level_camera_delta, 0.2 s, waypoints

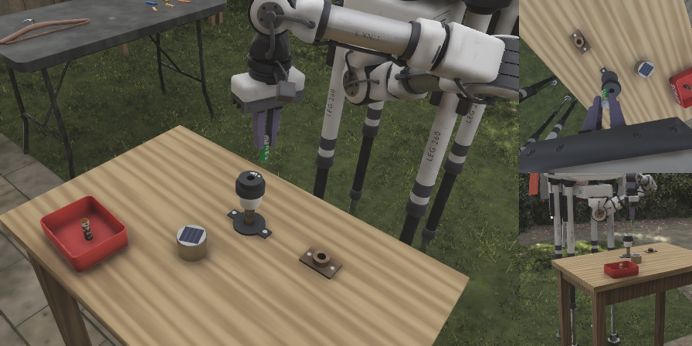R 25 416 642, 0 100 0, -88 -1 -48, 13. Base. Camera 637, 2 61 79, 100 -4 0

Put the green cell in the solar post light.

R481517514500500500487 B500500500
